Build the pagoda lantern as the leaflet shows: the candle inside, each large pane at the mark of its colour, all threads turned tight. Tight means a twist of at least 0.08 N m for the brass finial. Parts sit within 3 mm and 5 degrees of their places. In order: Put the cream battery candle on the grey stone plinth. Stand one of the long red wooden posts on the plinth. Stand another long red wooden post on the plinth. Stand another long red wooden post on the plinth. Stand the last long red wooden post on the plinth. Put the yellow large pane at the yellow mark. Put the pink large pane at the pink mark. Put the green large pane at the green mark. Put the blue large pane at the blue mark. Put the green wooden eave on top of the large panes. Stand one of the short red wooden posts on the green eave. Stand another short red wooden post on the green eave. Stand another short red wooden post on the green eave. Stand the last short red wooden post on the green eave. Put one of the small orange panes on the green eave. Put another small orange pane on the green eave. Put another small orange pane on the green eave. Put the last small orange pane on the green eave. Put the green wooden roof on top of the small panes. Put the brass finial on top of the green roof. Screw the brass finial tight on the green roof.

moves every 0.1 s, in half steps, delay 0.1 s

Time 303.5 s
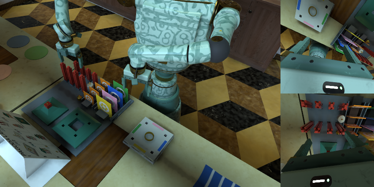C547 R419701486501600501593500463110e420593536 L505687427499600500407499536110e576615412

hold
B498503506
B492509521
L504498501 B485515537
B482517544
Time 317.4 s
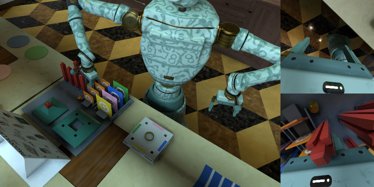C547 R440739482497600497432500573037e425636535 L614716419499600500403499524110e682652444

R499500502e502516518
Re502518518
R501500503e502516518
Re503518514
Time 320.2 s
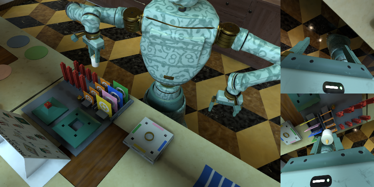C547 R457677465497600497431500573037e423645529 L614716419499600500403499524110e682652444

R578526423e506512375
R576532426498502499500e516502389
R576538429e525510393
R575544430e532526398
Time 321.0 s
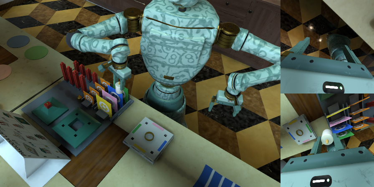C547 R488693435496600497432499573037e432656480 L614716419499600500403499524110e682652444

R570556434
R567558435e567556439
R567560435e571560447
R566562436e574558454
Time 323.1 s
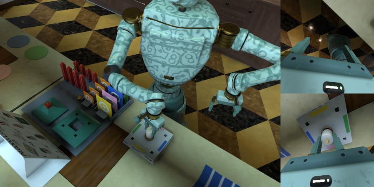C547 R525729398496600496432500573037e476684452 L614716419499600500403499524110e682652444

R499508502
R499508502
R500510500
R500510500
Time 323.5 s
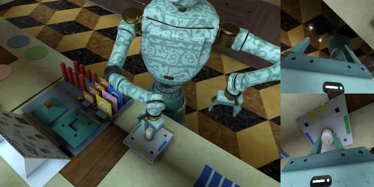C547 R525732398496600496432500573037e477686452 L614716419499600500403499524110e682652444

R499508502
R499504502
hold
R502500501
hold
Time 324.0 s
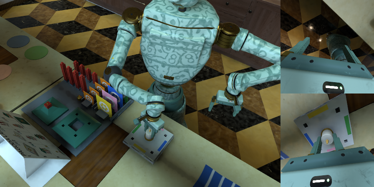C547 R525733398496600496432500573037e477686453 L614716419499600500403499524110e682652444

R500500500500500500516
hold
hold
hold
hold
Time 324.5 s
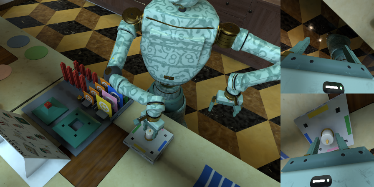C547 R525733398496600496432500573053e477686453 L614716419499600500403499524110e682652444

hold
R499482502
R499462502
R498440503500502500500e489472488
R492428509501508498500
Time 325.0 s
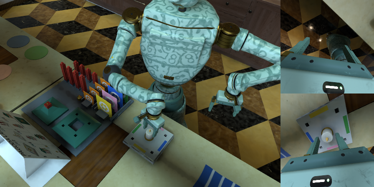C547 R525728398496600496432500573053e476684452 L614716419499600500403499524110e682652444

R468436529501518498500
R440450551501528498488
R424466567503534499500
R420476569503536499500
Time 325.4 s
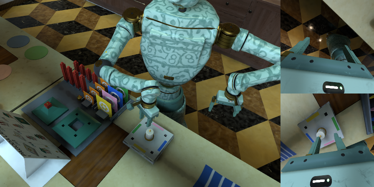C547 R516716405496600496444501583040e466677453 L614716419499600500403499524110e682653444

R420482569503536499500
R420486569504534498500e419480563
R418488569504534498500e424482571
R418490569503534499500e428480576
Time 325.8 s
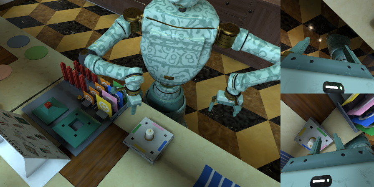C547 R499712420496600498466501594041e447671464 L614716419499600500403499524110e682652444

R420490569503536499500e433478582
R419490571503536499500e438478589
R419492571501536498500
R418494569501534498500
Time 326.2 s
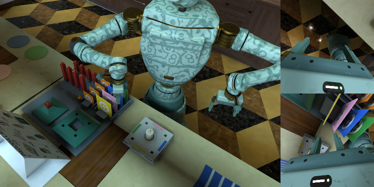C547 R482710434497600499491501600041e433667482 L614716419499600500403499524110e682652444

R418494569503534499500
R418492569503534499500
R418494569501536498500
R419494568501536498500
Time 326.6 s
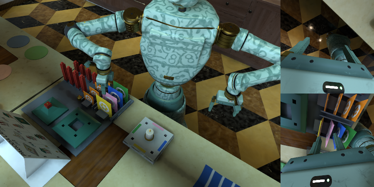C547 R463709450498600500520500598041e423658510 L614716419499600500403499524110e682652444

R420494569501534498500
R420494569500534500500
R419496568500534500500
R421496565500532500500
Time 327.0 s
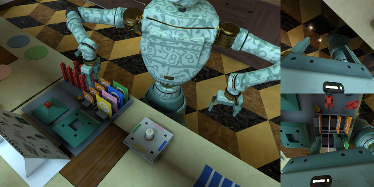C547 R448708463499600500541500591041e423649528 L614716419499600500403499524110e682652444

R431496557501528498500
R444496549500524500500
R460498533500518500500
R475498522500512500500
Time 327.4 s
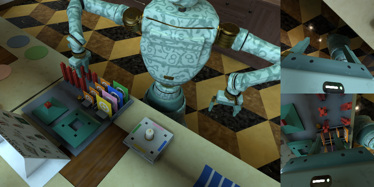C547 R434707474500600500559499581041e428638545 L614716419499600500403499524110e682652444

R488500511
hold
hold
hold
R500514500
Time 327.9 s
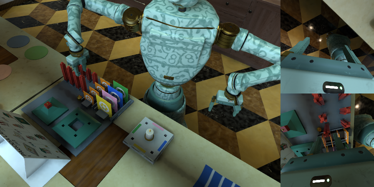C547 R432708476500600500561499579041e429637547 L614716419499600500403499524110e682652444

R500534500
R500556500
R500570500
R500568500
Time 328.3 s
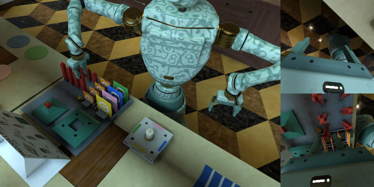C547 R432714476500600501561499579041e428638545 L614716419499600500403499524110e682652444

R500554500
R499532502
R499516502
hold
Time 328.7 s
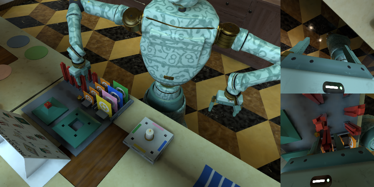C547 R432727476501600501561499579041e426641542 L614716419499600500403499524110e682652444

R500500500
hold
R500498500500500500460
hold
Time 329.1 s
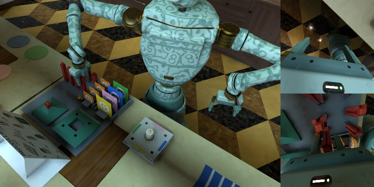C547 R432727476500600501561499579033e426641541 L614716419499600500403499524110e682652444

hold
hold
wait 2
R502480501
R502460501
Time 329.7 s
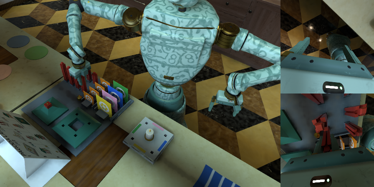C547 R432727476501600501561499579022e426641541 L614716419499600500403499524110e682652444

R504436498e507490522
R507420493
R519408484
R531404473
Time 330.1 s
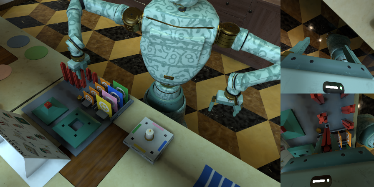C547 R433712475500600500561500579022e428639545 L614716419499600500403499524110e682652444

R545412456
R557426442
R567442432
R573456426
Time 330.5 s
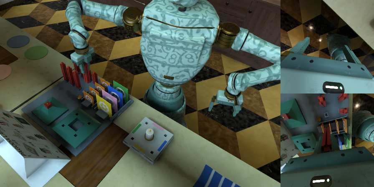C547 R443694465500600500561500579022e425642537 L614716419499600500403499524110e682652444

R575470423
R578480420e502546367
R581490418
R583496419498500499500
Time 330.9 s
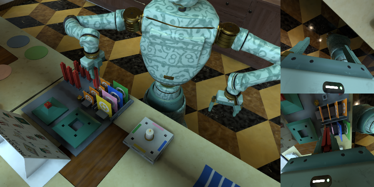C547 R461688446500600501561499579022e423655504 L614716419499600500403499524110e682652444

R580504419e529504388
R579508421
R579512421
R579514421
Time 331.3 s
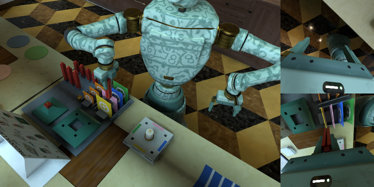C547 R475689431500600501561500579022e429656486 L614716419499600500403499524110e682653444

R579520421
R578524423e567526418
R576528422e575530423
R576530422e581532429
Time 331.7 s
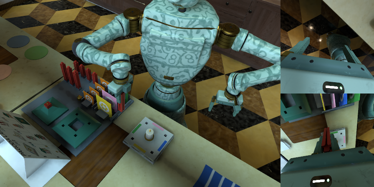C547 R494694413499600501561500579022e445660463 L614716419499600500403499524110e682652444

R577532424
R577538424
R575540423
R571542425
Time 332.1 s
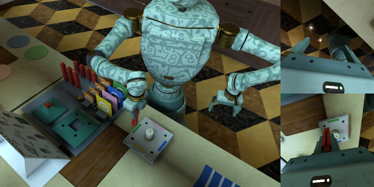C547 R508701398499600501561500579022e459664452 L614716419499600500403499524110e682652444

R570546427
R570550431
R560550442
R546548454
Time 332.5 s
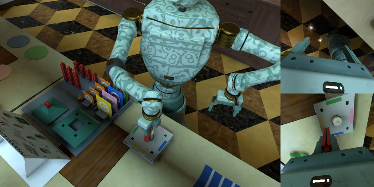C547 R523710383500600501561499579022e481668444 L614716419499600500403499524110e682652444

R528538471
R513530485
R503518495
hold
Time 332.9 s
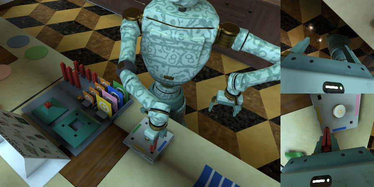C547 R528717378500600500561500579022e494669442 L614716419499600500403499524110e682652444

hold
hold
hold
R500504500
R500508500
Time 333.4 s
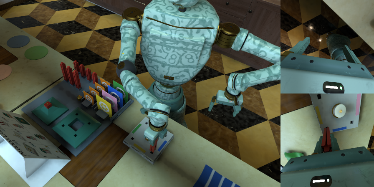C547 R528718378500600500561500579022e494669442 L614716419499600500403499524110e682652444

R500508500
R498508499
R497510501
R499510502
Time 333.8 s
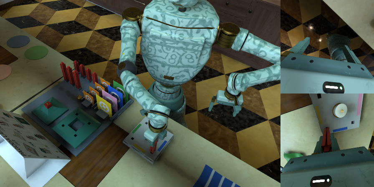C547 R528720377500600500561500579022e495670442 L614716419499600500403499524110e682652444

R500508500
R500508500
R500508500
R500510500500500500500
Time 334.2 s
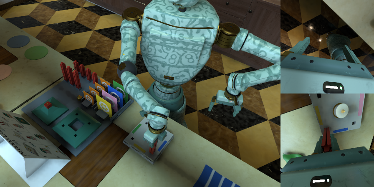C547 R528722377500600500561500579022e495671442 L614716419499600500403499524110e682652444

R500510500
R499508502
R501504503
hold
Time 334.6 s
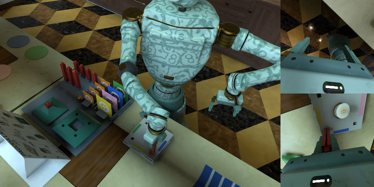C547 R528724377500600500561500579022e496671443 L614716419499600500403499524110e682652444

hold
R500500500500500500500
hold
hold
hold
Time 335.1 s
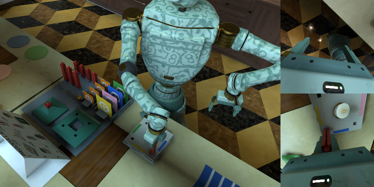C547 R528724377500600500561500579022e496671443 L614716419499600500403499524110e682652444

R500500500500500500518
hold
hold
hold
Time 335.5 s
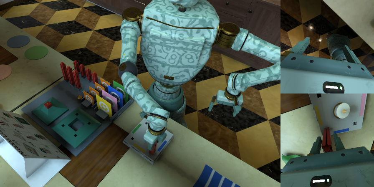C547 R528724377499600500561500579040e496671442 L614716419499600500403499524110e682652444

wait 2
R501482503
R501464503
R499440502
R499422502
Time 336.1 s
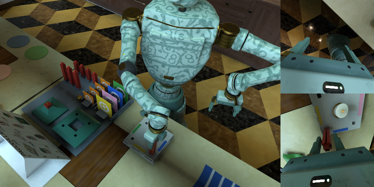C547 R528720377500600500561500579040e495670442 L614716419499600500403499524110e682652444

R497408505
R489402512
R471408528
R452424547
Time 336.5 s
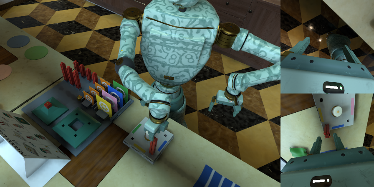C547 R526699379499600499561501579040e488660441 L614716419499600500403499524110e682652444

R438444562
R431460571
R428472576e391472541
R426482578e394470551
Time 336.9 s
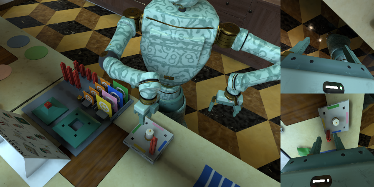C547 R513689392499600498561502579040e466656447 L614716419499600500403499524110e682652444

R424488578
R424494578
R424496578
R426498578
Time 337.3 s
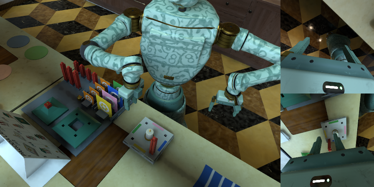C547 R499686406499600499561501579040e451653457 L614716419499600500403499524110e682652444

R426502578
R424506578e436510582
R424508578
R425510577
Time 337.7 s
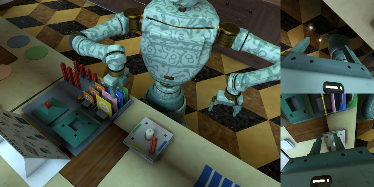C547 R481687424500600499561501579040e433654478 L614716419499600500403499524110e682653444

R425510577
R426512578
R425514577
R425516577
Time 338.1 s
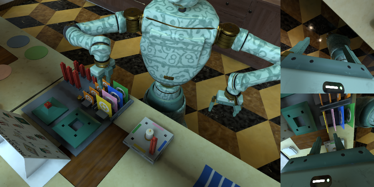C547 R466689440500600499561500579040e424654500 L614716419499600500403499524110e682653444

R425518577
R426518575
R426518575
R426520575
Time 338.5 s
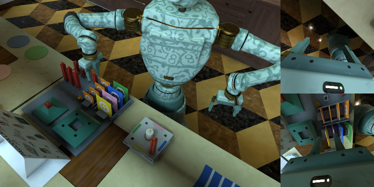C547 R450693455500600500561500579040e422649525 L614716419499600500403499524110e682653444

R427522574e522442605
R428524572
R428528572
R431530571
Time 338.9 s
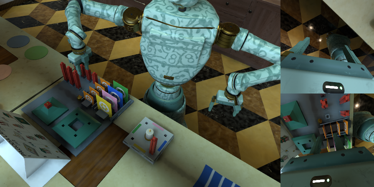C547 R434698471501600500561499579040e428638545 L614716419499600500403499524110e682652444

R441532561
R452530547
R469526530
R484522516
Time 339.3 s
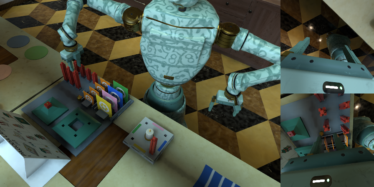C547 R423705482501600500561499579040e432634552 L614716419499600500403499524110e682652444

R495512507
hold
hold
hold
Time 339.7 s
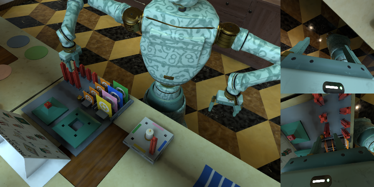C547 R421708484501600500561499579040e432634554 L614716419499600500403499524110e682652444

R500514500
R500534500e495514494
R499556502e491522489
R500570500
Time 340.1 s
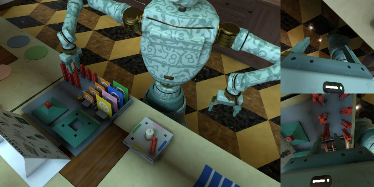C547 R421714484501600501561499579040e431637552 L614716419499600500403499524110e682652444

R500566500
R500556500
R500534500
R502516501
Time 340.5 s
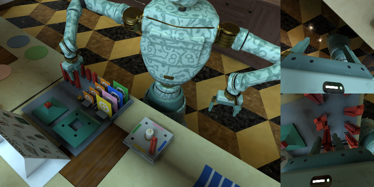C547 R421726484501600501561499579040e429639549 L614716419499600500403499524110e682652444

hold
hold
hold
R499500502500500500460
hold
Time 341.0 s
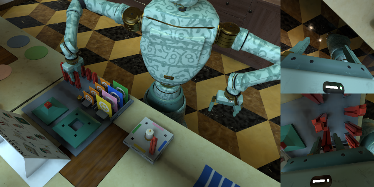C547 R421727484501600500561499579040e429639549 L614716419499600500403499524110e682652444

hold
R500498500
hold
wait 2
R500482500
